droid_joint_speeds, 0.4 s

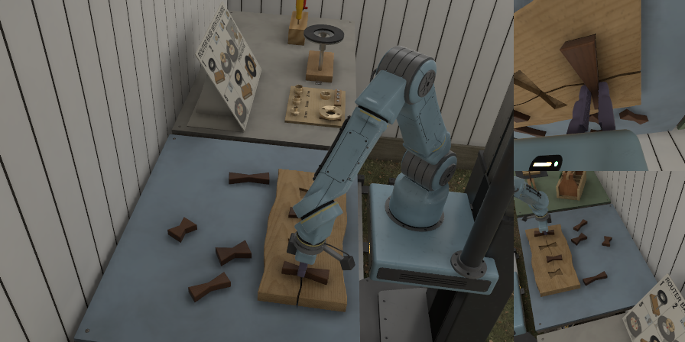R joints -48 27 4 111 -21 45 53, 368 361 56, 8 0 -100, 12 99 1, 12. Torso joints 459. Camera 388 1124 970, 9 -76 -64, -99 -14 3

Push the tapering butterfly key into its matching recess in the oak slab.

[-0.01, 0.05, -0.01, 0.01, 0.01, -0.06, 0.03, 1.00, -0.001]
